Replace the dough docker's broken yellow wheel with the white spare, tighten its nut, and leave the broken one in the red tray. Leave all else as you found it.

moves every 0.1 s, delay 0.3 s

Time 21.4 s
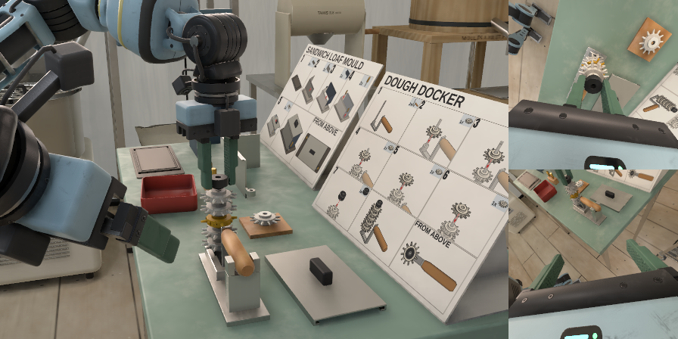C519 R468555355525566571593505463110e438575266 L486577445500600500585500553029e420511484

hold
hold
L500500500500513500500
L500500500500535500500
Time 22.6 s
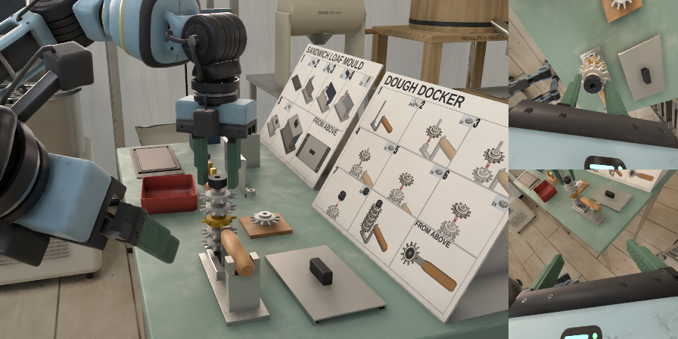C519 R467555355525566571593505463110e438575266 L486577445500600500584500446040e421517488

L500500500500555500500
L500500500500555500500e502509504
L500500500500555499500
L500500500499556500500
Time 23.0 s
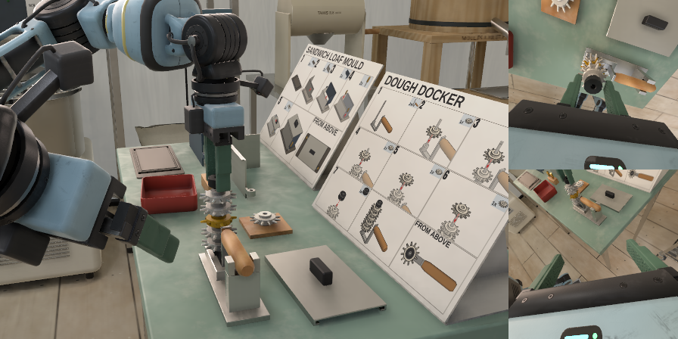C519 R467555355525566571593505463110e438575266 L486577445500600500527500404040e422520489

L500500500500556500500e502509503
L500500500500555500500
L500500500500555500500
L501500500499555500500e502507502
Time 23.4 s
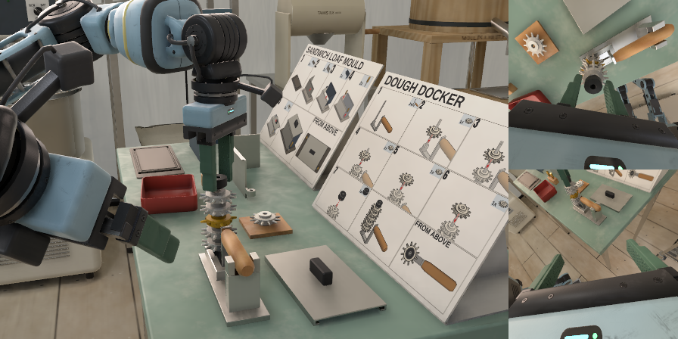C519 R467555355525566571593505463110e438575266 L486577445500600500439500421040e423524491

L500500500499556500500
L500500500500556500500e502508502
L500500500500555499500
L500501500500555500500
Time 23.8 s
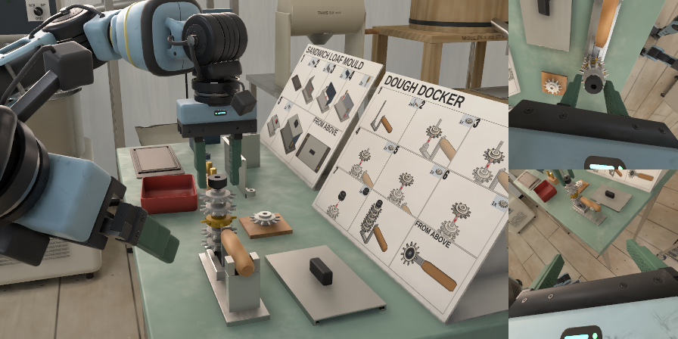C519 R467555355525566571593505463110e438575266 L486577445500600500400500492040e424527491

L500500500500555500500e502506501
L500500500500556500500
L500500501500556500500
L500499500500555500500e502506501
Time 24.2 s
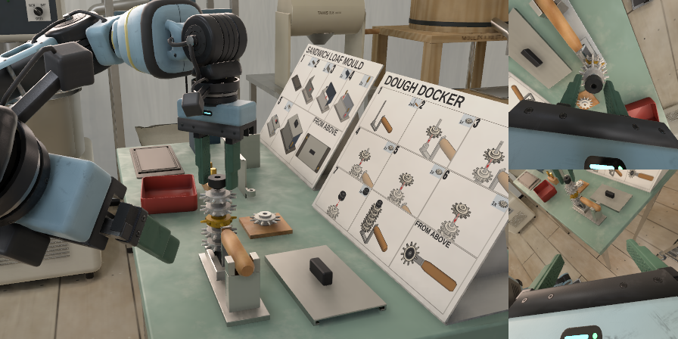C519 R467555355525566571593505463110e438575266 L486577445500600500420500560040e424529492

L500500500500555500500
L500501500500556500500
L500500500500544500500e501505501
L500500500500521500500
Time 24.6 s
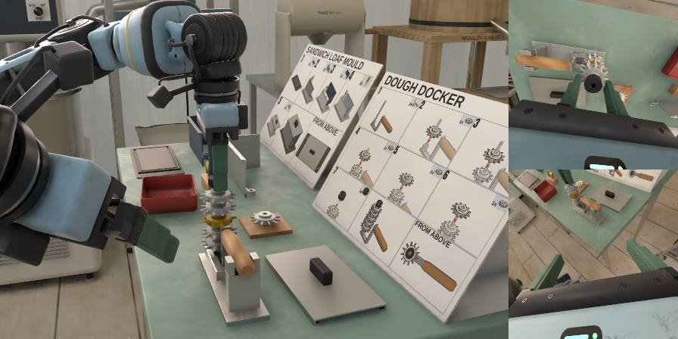C519 R467555355525566571593505463110e438575266 L486577445500600500500500600040e425532492

hold
hold
L500500500500500500460
hold
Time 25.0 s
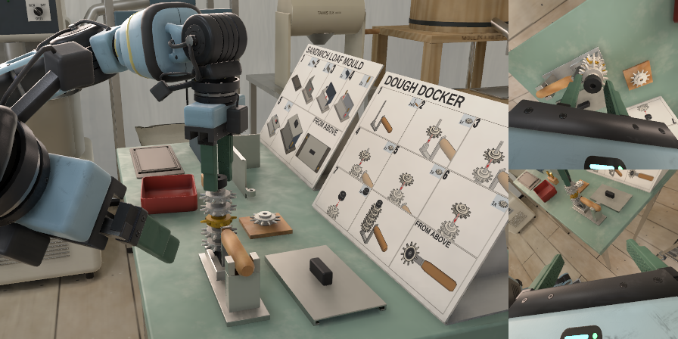C519 R467555355525566571593505463110e438575266 L486577445500600500539500592040e426533493

hold
L500500500
L500500500500496500500
L500500500500476500500
L500500500500456500500
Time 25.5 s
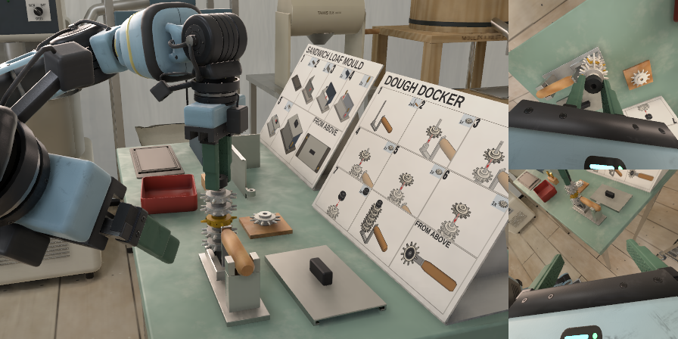C519 R467555355525566571593505463110e438575266 L486577445500600500540500592029e426533493

L500500500500446500500e498496500
L500500500500444500500
L500500500499444500500e499497500
L500500500500444500500
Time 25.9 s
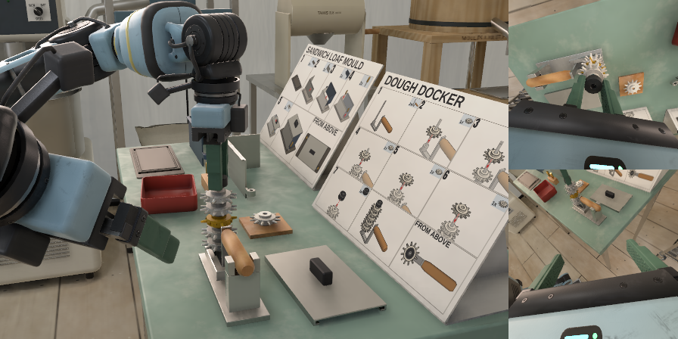C519 R467555355525566571593505463110e438575266 L486577445500600501497499600028e425531492

L500500500500444500500
L500500500500444500500e498497500
L500500500500444500500
L500500500500444500500
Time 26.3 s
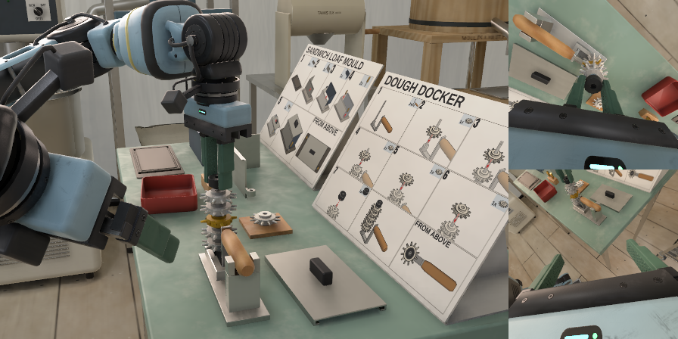C519 R467555355525566571593505463110e438575266 L486577445500600501431499572028e425530492

L500500500500444500500e498494499
L500500500500444500500
L500500500500444500500
L500500500500444500500e498493498
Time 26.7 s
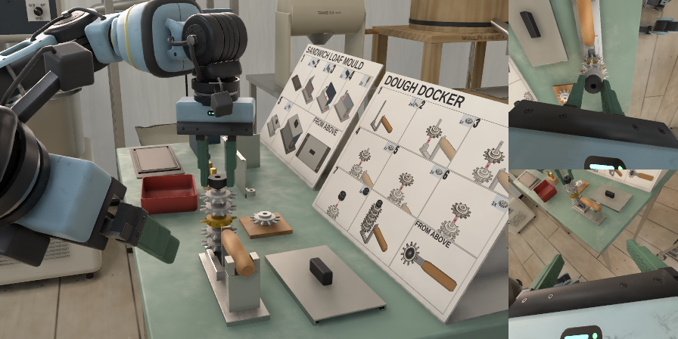C519 R467555355525566571593505463110e438575266 L486577445500600500400500497028e424527491

L500500500500444500500
L501500500500444500500e499495498
L501500500500444500500
L500500500500444500500
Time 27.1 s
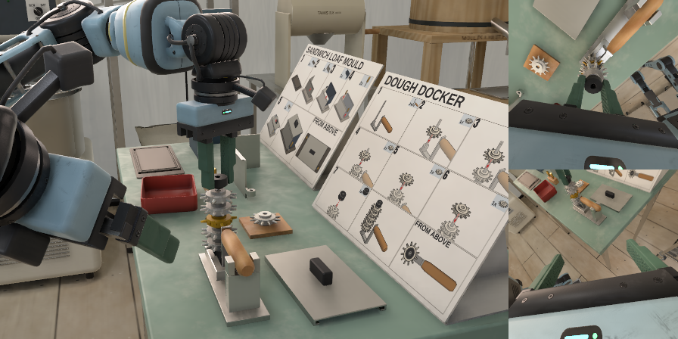C519 R467555355525566571593505463110e438575266 L486576445500600500435500424028e423524491

L500500500500444500500e498492497
L500500500500444500500
L500500500500444501500
L500500500500444501500e498492496
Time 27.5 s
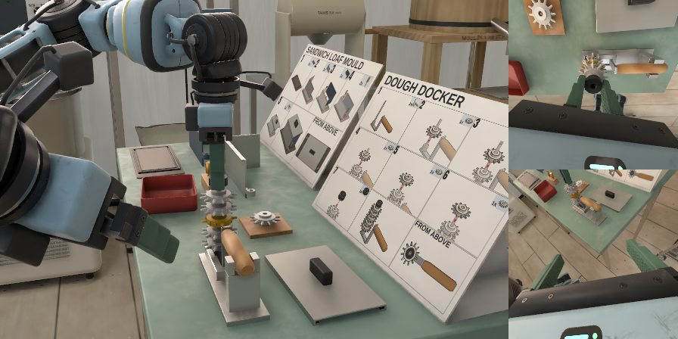C519 R467555355525566571593505463110e438575266 L486576445500600500524500403028e422520489

L500500500500444500500
L500500500500444500500e498491495
L500500500500444501500
L500500500500446501500e498491494
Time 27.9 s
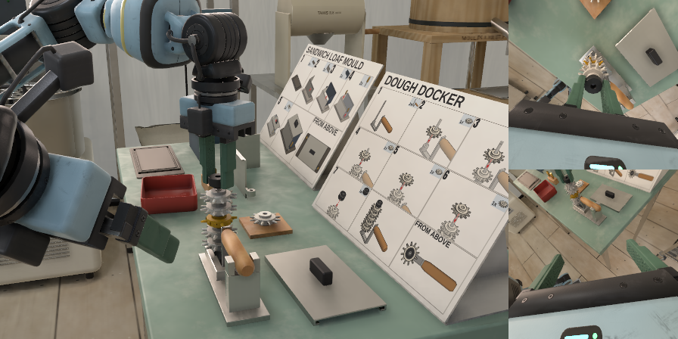C519 R467555355525566571593505463110e438575266 L486576445500600500588500452028e421516487

L500500500500454501500
L500500500500463501500
L500500500500475500500
L499500500500485500514
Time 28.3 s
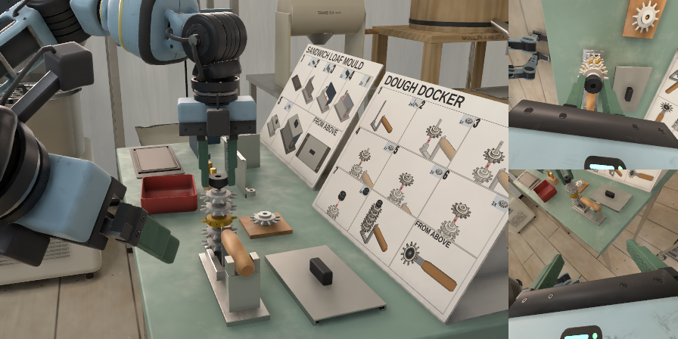C519 R468555355525566571593505463110e438575266 L486576445500600500595500530028e420512485

L499500500500493500511
L500500500
hold
L500500500500504500500e502504503
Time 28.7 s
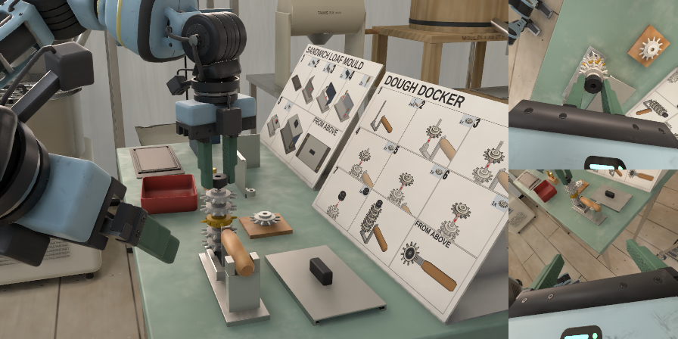C519 R467555355525566571593505463110e438575266 L486576445500600500580500560042e419510483

L500500500500523500500e503508505
L500500500500544500500
L500501500500554500500
L500500500499556500500e503512507
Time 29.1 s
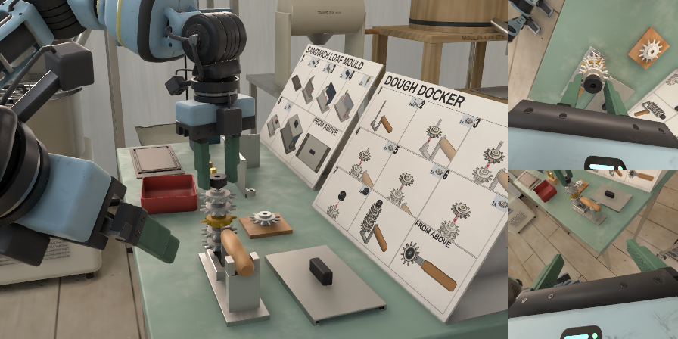C519 R467555355525566571593505463110e438575266 L486576445500600500583500555039e420511484

L500500500500555500500
L501500500500555499500
L500500500500555500500e503511506
L500500500500556500500
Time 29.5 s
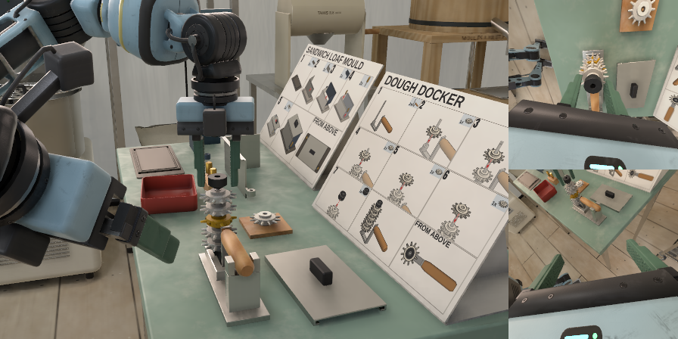C519 R467555355525566571593505463110e438575266 L486576445500600500599500490039e421515486

L500500500500556500500
L500500500499555500500e502509504
L500500500499556500500
L500501501500556500500
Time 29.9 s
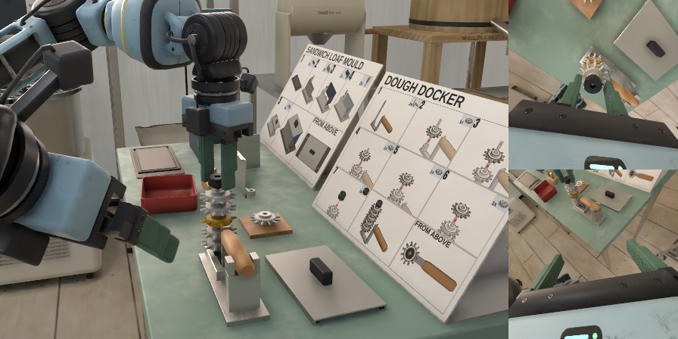C519 R467555355525566571593505463110e438575266 L486576445500600500560500420039e422519489

L500500500500555499500e502508503
L500500500500555499500
L500500500500555500500e502509503
L500500500500556500500
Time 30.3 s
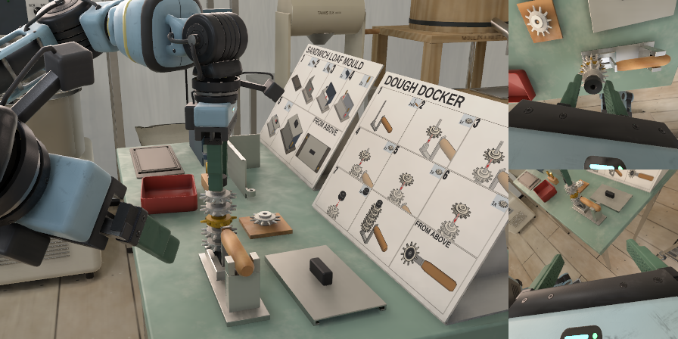C519 R467555355525566571593505463110e438575266 L486576445500600500481500402039e423522490

L500500500500556500500
L500500500500555500500e502507502
L500500500500555500500
L500500500499556500500
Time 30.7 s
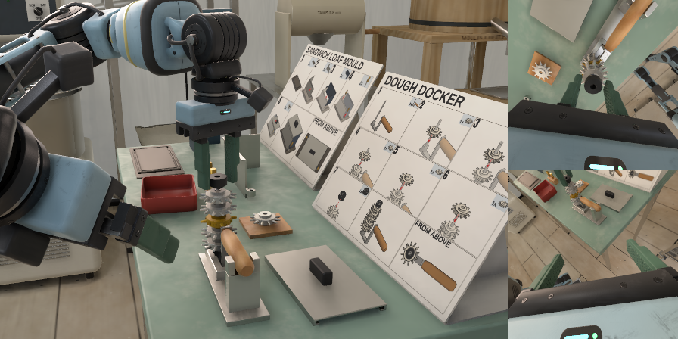C519 R468555355525566571593505463110e438575266 L486576445500600500410500457039e424526491

L500500500499556500500e502508502
L500500500500555500500
L500500500500555500500
L500499500500555500500e503506500
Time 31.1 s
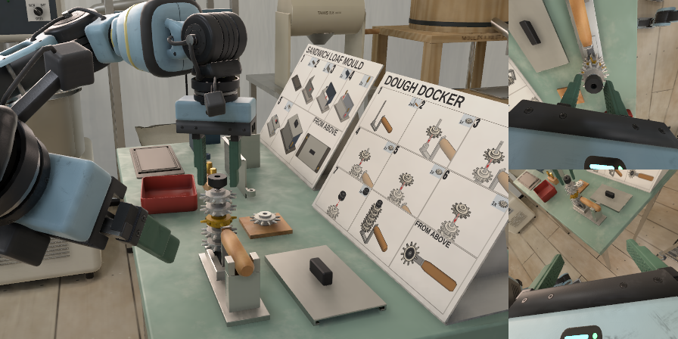C519 R468555355525566571593505463110e438575266 L486576445500600500404500528039e424528492

L500500500500556500500
L500501501500556500500
L500500500500555499500e500505502
L500500500500551500500
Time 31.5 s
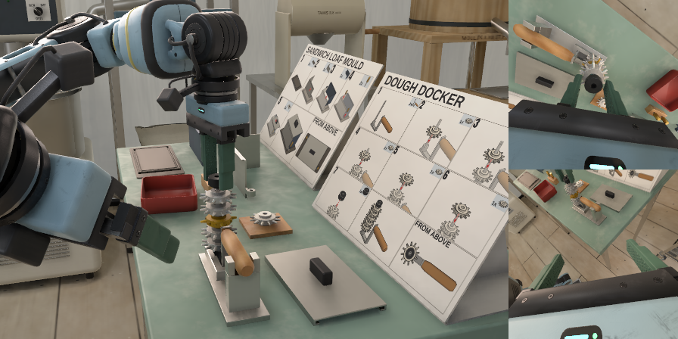C519 R467555355525566571593505463110e438575266 L486576445500600500456500590039e425531492

L500500500500533500500
hold
hold
hold
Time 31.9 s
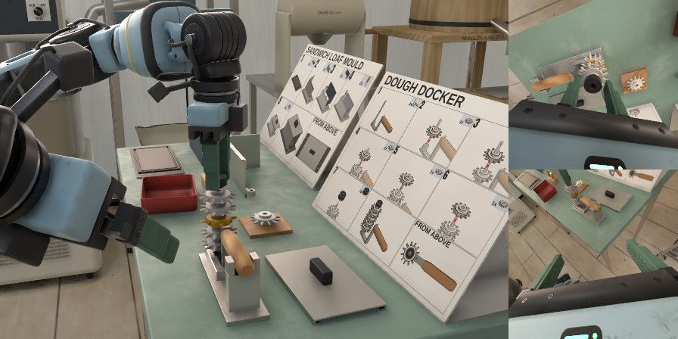C519 R467555355525566571593505463110e438575266 L486576445500600500534500594039e426533493

L500501500
L499501499500500500461
hold
L500500500
hold
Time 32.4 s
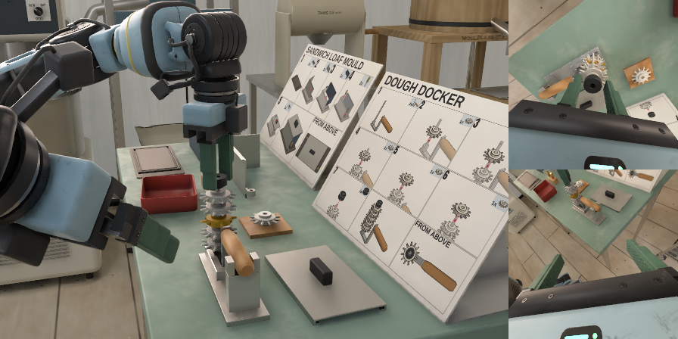C519 R467555355525566571593505463110e438575266 L486576445500600500544500590039e426533493

L500500500500496500500
L500500500500478500500e500500500
L500500500500458500500
L500500500500447500500e500497499
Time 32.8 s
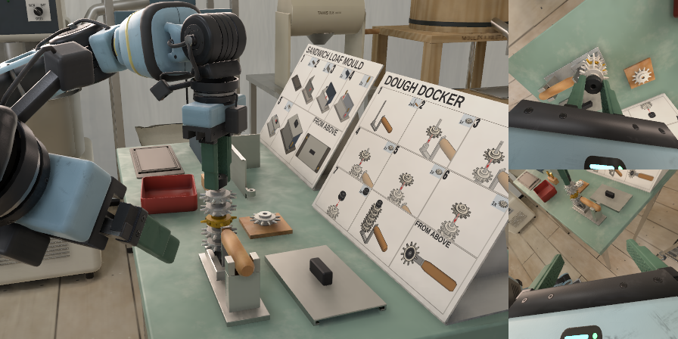C519 R467555355525566571593505463110e438575266 L486577445500600500544500590027e425533493

L500500500500445501500
L500500500500446501500
L500500500500446500500e499495499
L500500500500446500500
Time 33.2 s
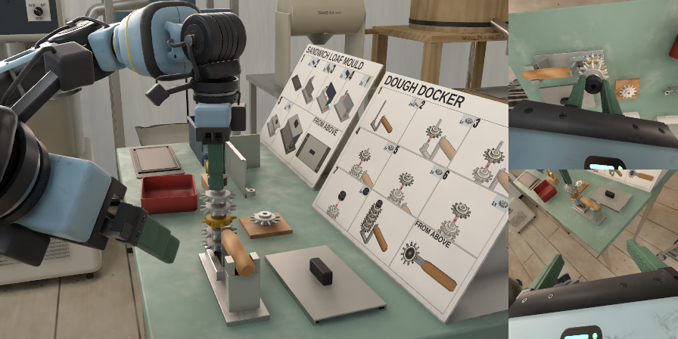C519 R467555355525566571593505463110e438575266 L486576445500600500482500598027e425532493

L500500500500445501500e499496499
L500500500500445501500
L499500500500446500500
L499500500500445500500e498495499
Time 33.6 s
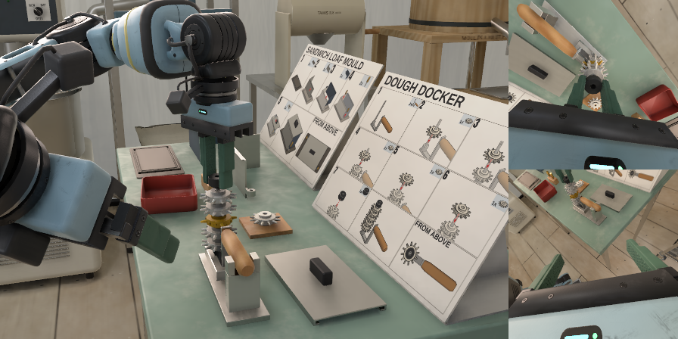C519 R467555355525566571593505463110e438575266 L486576445500600500423500564027e425530492

L500500500500445501500
L500500500500446501500
L499500500500446501500e499496499
L499500499500445500500
